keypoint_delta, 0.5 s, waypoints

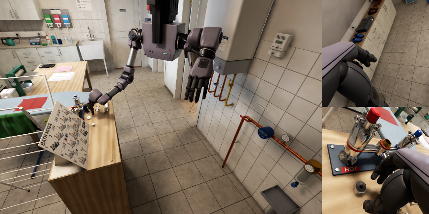R -571 769 1017, 0 100 0, -89 0 45, 42, tips 15 18 124, 23 75 125, 5 75 125, -11 40 66, -27 37 59. L 143 301 558, 0 100 0, 44 0 90, 96, tips 15 12 123, 26 -105 124, 5 -106 125, -16 -106 122, -40 -102 103. Base. Camera 831, 1 57 82, 100 -3 0

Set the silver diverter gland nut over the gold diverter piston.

R500500500504500499495499503t500500500m500500500r500500500l500500500 L500500501499501499499501499t500500500 B552522454
